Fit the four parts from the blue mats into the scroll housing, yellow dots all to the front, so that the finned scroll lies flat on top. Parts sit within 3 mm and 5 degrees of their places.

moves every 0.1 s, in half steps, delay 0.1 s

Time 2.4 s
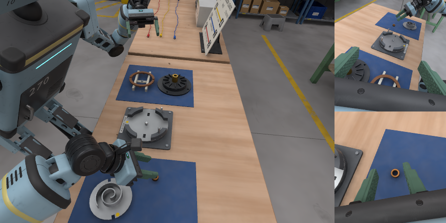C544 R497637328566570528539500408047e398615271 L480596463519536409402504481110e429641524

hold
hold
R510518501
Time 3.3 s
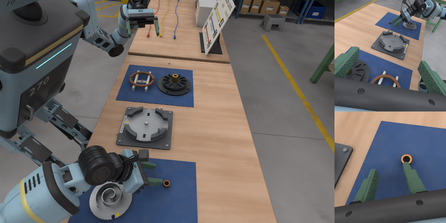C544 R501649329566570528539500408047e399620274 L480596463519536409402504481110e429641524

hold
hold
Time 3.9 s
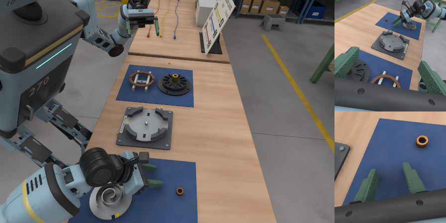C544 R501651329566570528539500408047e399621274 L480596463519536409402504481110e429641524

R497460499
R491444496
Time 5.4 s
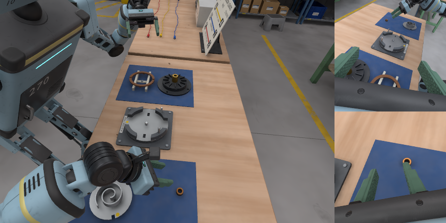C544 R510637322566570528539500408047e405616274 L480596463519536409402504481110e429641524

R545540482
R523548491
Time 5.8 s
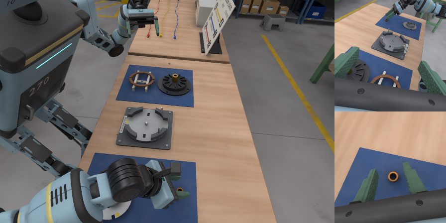C544 R520646318566570528539500408047e411619279 L480596463519536409402504481110e429641524

R500522500
hold
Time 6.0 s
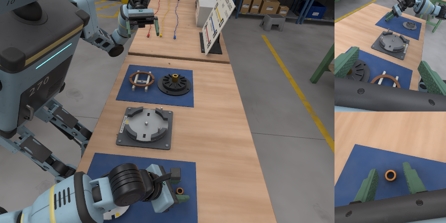C544 R520650317566570528539500408047e410620279 L480596463519536409402504481110e429641524

R500502500
hold
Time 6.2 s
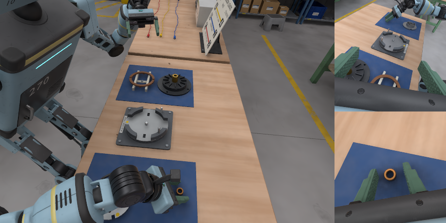C544 R520651318566570528539500408047e410621280 L480596463519536409402504481110e429641524

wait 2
R500500500500500500460
R500500500500500500460
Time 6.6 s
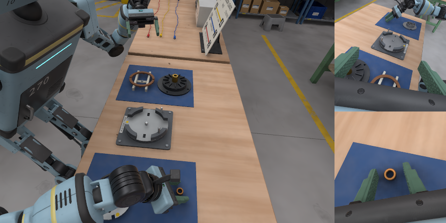C544 R520651318566570528539500408047e410621280 L480596463519536409402504481110e429641524

R500500500500500500460
R500500500500500500469
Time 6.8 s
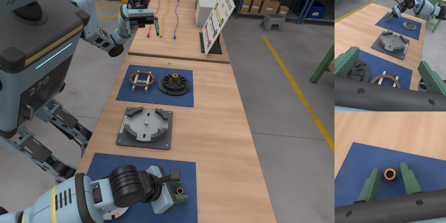C544 R520651318566570528539500408031e410621280 L480596463519536409402504481110e429641524

hold
hold
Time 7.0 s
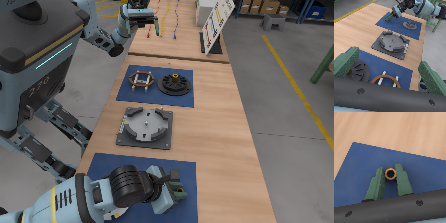C544 R520651318566570528539500408021e410621280 L480596463519536409402504481110e429641524

R500486500
R500462500
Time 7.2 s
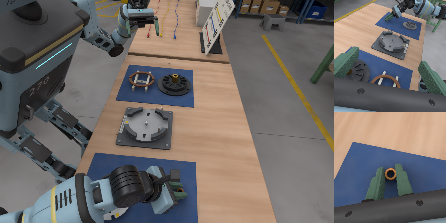C544 R520651318566570528539500408021e410621280 L480596463519536409402504481110e429641524

R497436507
R489420521500498500500e512466488
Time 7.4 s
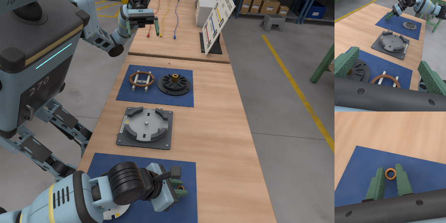C544 R520646318566569528538500408021e411620279 L480596463519536409402504481110e429641524

R479428543500496500500
R467456569500494500500
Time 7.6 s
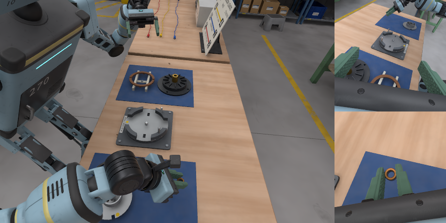C544 R518637321566569528539500408021e412616278 L480596463519536409402504481110e429641524

R459480587500492500500
R456496594501492502500
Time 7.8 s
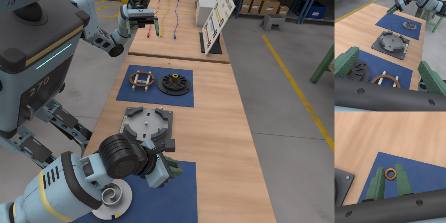C544 R515633329566569530541500409021e412615278 L480596463519536409402504481110e429641524

R456500594501492502500
R456502594500492500500
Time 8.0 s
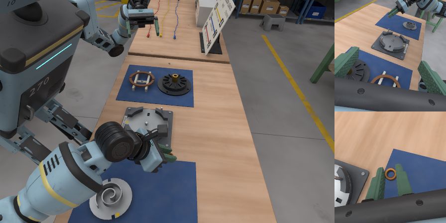C544 R510633339564570532544500410021e413616279 L480596463519536409402504481110e429641524

R455502592500492500500
R455502592500492500500
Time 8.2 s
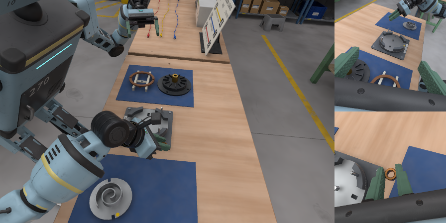C544 R505633349564569533547500411021e415618281 L480596463519536409402504481110e429641524

R455504592500492500500
R456504594500492500500e531514537
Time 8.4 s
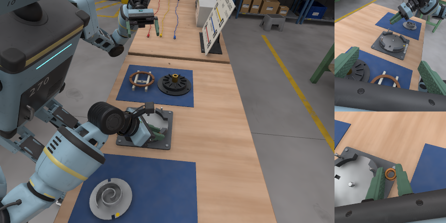C544 R501633359563570535549500413021e418620284 L480596463519536409402504481110e429641524

R457504591500492500500e534514541
R457508588500492500500e533518543
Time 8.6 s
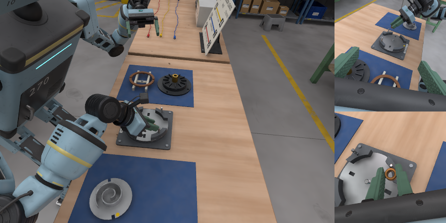C544 R496634370562569537552500414021e421622288 L480596463519536409402504481110e429641524

R467520569501494502500
R481530539
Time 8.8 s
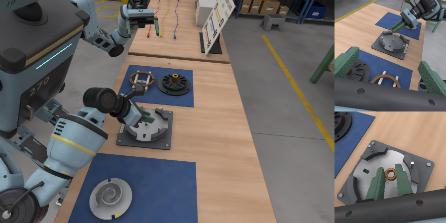C544 R492635379561570539554500416021e425624292 L480596463519536409402504481110e429641524

R495528515500498500500
R498518504
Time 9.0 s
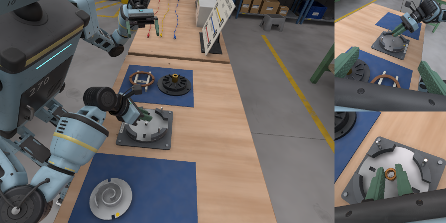C544 R490639382560570539555500416021e426626295 L480596463519536409402504481110e429641524

hold
hold
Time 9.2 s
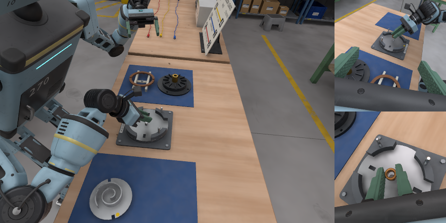C544 R490640382560570539555500416021e425627296 L480596463519536409402504481110e429641524

hold
R500510500
R499520503
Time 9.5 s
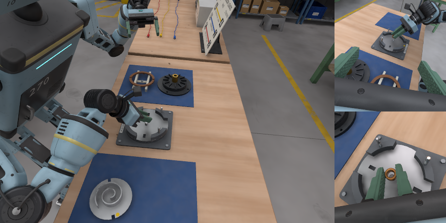C544 R490640382560570539555500416021e425627296 L480596463519536409402504481110e429641524

R498524501
R498522501
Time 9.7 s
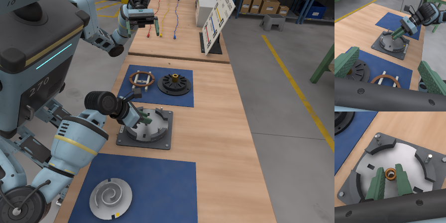C544 R490643382560570539555500416021e424629296 L480596463519536409402504481110e429641524

R500520500
R500520500
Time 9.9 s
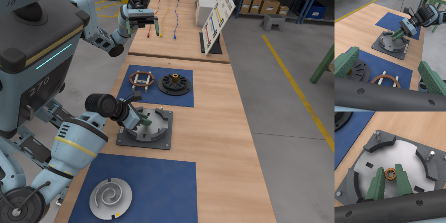C544 R490645383560570539555500417021e423630296 L480596463519536409402504481110e429641524

R500514500
hold
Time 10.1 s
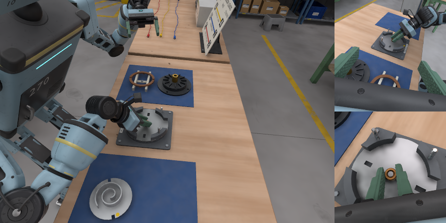C544 R490647383560570539555500417021e422631296 L480596463519536409402504481110e429641524

hold
R500502500500500500514
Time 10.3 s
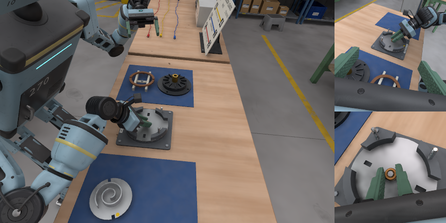C544 R490647383560570539555500416021e422631296 L480596463519536409402504481110e429641524

hold
hold
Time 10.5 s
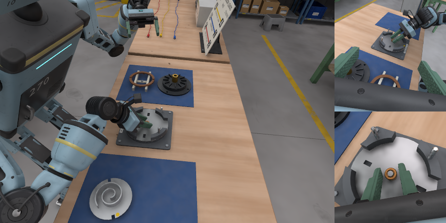C544 R490647383560570539555500416034e422631296 L480596463519536409402504481110e429641524

hold
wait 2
R500474500500500500540 L505522497507504500460
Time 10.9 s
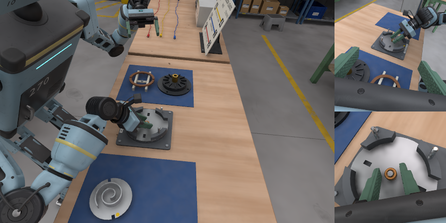C544 R490647383560570539555500416035e422631296 L480596463519536409402504481110e429641524

R501444497500500500540 L513546495515508502460
R498420492500498500540 L521566492524512504460
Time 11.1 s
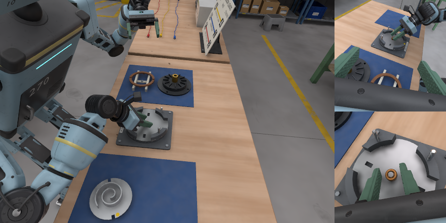C544 R490643382560569539555500416042e423630296 L480599462517539410402504483101e429641524

R492416479498496501540e521448480 L525578492531514505460
R484438449497490502537e490448452 L527584491533516504460
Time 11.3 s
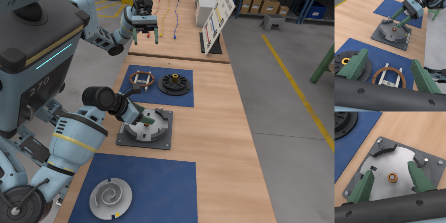C544 R489634381560570540556500417070e425627295 L483607461512548413401504488073e429640525

R475466419498486504500 L526584489531516505469
R469486402498482504500 L526584489531516505500
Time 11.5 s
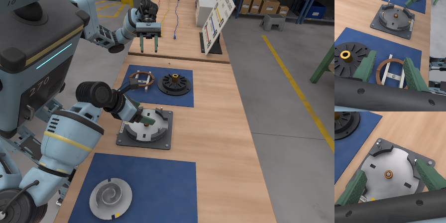C544 R487629375557571541559499419099e425621291 L486616460506558419400503495044e430638527

R468494400495482503500 L525578492530514503500
R468494403495482503500 L520560495524510502500
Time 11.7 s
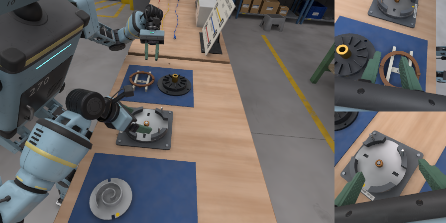C544 R484627364554572544564499423100e417618282 L488626459500567426400502501034e433635528

R468494403496482505500 L514542496515506502500
R468496400496482505500 L508522498508504502500
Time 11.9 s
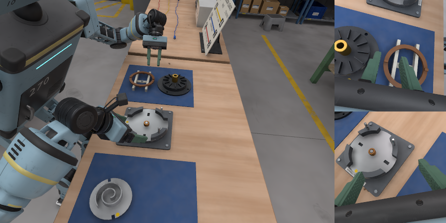C544 R480626353550573546569499428100e408614275 L490632459497573432400501505034e435633529

R469496402496482505500 L504508500
R469494402496482505500 L500502500502500499500
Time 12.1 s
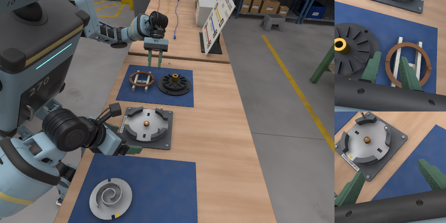C544 R477626343546575548574499432100e398610269 L491633458496574433400500506034e436632528

R468494400498480504500
R468496400498480504500
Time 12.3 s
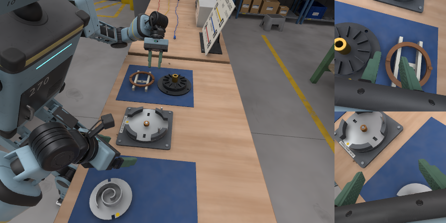C544 R473625332541576551578499438100e390606266 L491634458496575434400500506034e436632529

R468500403496482505500e442462486
R472514410495484503500 Le501504495
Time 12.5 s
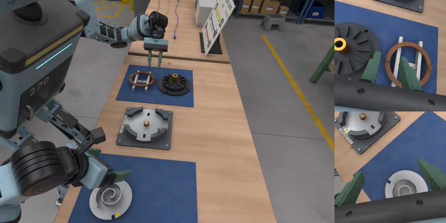C544 R469625321536577553582500443100e382603264 L491634458496575434400500506034e436632529

R475530419497486502500
R484542449498490504500
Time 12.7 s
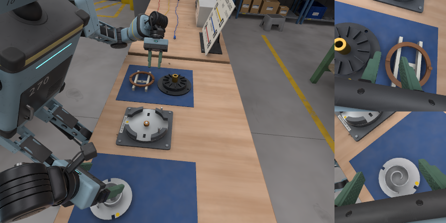C544 R466627312533578553585500448100e376599263 L491634458496575434400500506034e436632528

R494540478
R498528497
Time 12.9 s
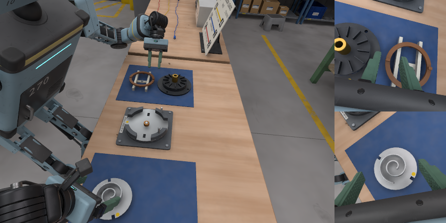C544 R465631307530579554587500451100e373598262 L491634458496575434400500506034e436632528

R500512500
R500504500
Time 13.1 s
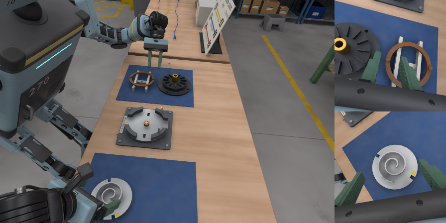C544 R465634307530579554587500451100e373599262 L491634458496575434400500506034e436632528

hold
hold
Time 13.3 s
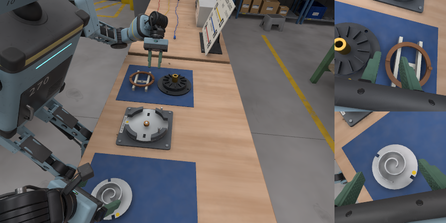C544 R465634307530579554587500451100e373599262 L491634458496575434400500506034e436632528

hold
L499516491
L499534482
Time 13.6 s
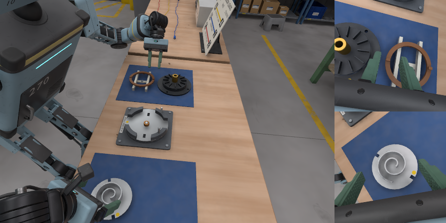C544 R465634307530579554587500451100e373599262 L491634458496575434400500506034e436632528

L497548479
L499552482499500498500
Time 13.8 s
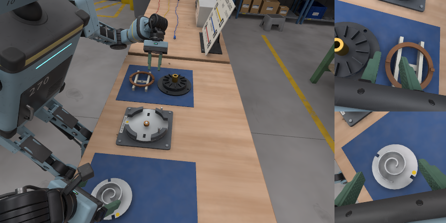C544 R465634307530579554587500451100e373599262 L491637457496575434400500506034e435634527

L498546489
L500536496
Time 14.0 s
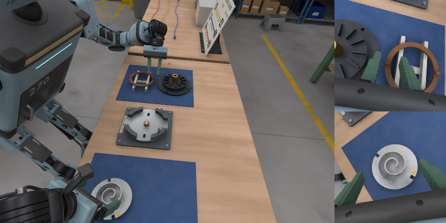C544 R465634307530579554587500451100e373599262 L490643455496575434400501506034e433636526

L500520500
hold
